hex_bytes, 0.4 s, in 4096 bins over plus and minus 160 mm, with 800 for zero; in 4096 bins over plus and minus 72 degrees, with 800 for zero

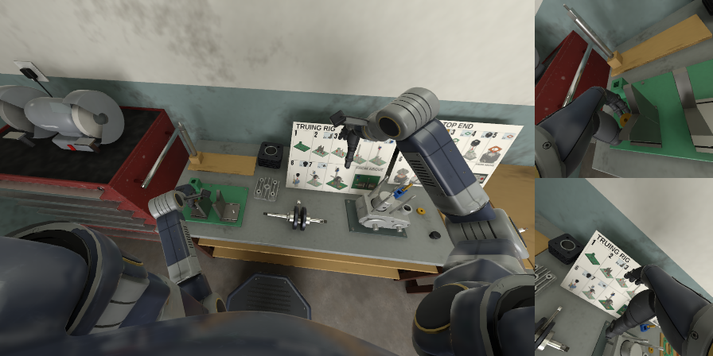R 237 401 381, 0 100 0, 11 0 99, 96, tips 15 -12 123, 21 106 124, 4 106 125, -13 107 122, -28 104 102. L -301 657 330, 0 100 0, 32 0 -95, 22, tips 15 -28 125, 24 -65 125, 6 -65 125, -10 -43 56, -22 -42 51. Base. Camera 729, 0 82 57, 100 0 0

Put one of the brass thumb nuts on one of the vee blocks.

8058028008008008000008008008008008008008008008008008008008008008007F480C857800800800EC4800800800800800800800800800800800800800800800800800800
